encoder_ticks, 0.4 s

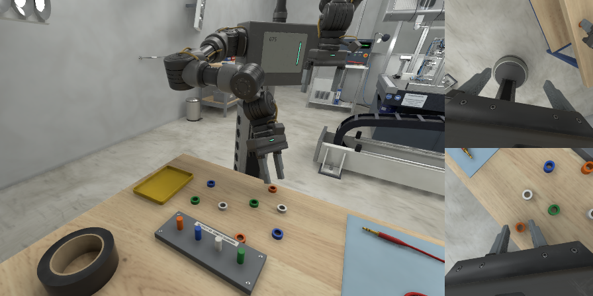R joints 73 40 -79 93 -65 -29 118, 640 -258 47, 47 12 -88, 25 -97 0, 40. L joints 137 -9 -126 100 -39 39 -159, 457 -26 257, 0 0 -100, 0 -100 0, 110. Torso joints 752. Camera 1084 -534 390, -86 23 -45, 25 97 3
2878,2507,1150,3108,1312,1722,3389,40,3607,1949,615,3181,1605,2494,244,110,752

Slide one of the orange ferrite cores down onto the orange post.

2857,2504,1145,3092,1342,1715,3363,40,3607,1949,615,3181,1605,2494,244,110,752
